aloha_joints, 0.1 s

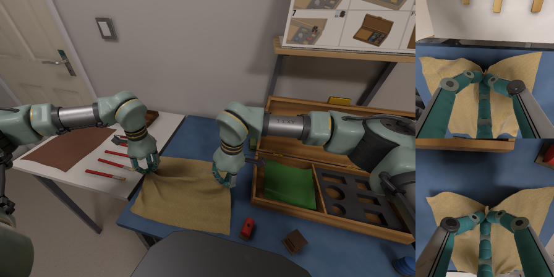R joints 93 7 -94 97 -119 101 86, 442 53 64, 0 3 -100, -88 47 2, 3, tips 0 -9 147, 9 6 147, -7 5 148. L joints 94 63 -96 117 -120 103 53, 426 319 64, 0 -4 -100, 85 53 -2, 0, tips 0 6 147, 11 -6 147, -4 -3 149. Torso joints 260. Base. Head 15 40. Camera 108 24 525, 74 20 -65, 26 -97 0
[1.646, 1.106, -1.677, 2.035, -2.102, 1.798, 0.924, 0.00, 0.000, 0.006, 0.147, 0.011, -0.006, 0.147, -0.004, -0.003, 0.149, 1.618, 0.130, -1.640, 1.696, -2.082, 1.767, 1.507, 0.02, 0.000, -0.009, 0.147, 0.009, 0.006, 0.147, -0.007, 0.005, 0.148, 0.260, 0.000, 0.000, 0.000, 0.261, 0.697]

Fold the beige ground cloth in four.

[1.664, 1.084, -1.674, 1.990, -2.091, 1.817, 0.891, 0.12, 0.000, -0.012, 0.136, -0.013, 0.008, 0.132, 0.020, 0.012, 0.130, 1.634, 0.129, -1.637, 1.659, -2.065, 1.773, 1.467, 0.07, 0.000, 0.009, 0.137, -0.011, -0.006, 0.132, 0.015, -0.009, 0.131, 0.260, 0.000, 0.000, 0.000, 0.260, 0.697]
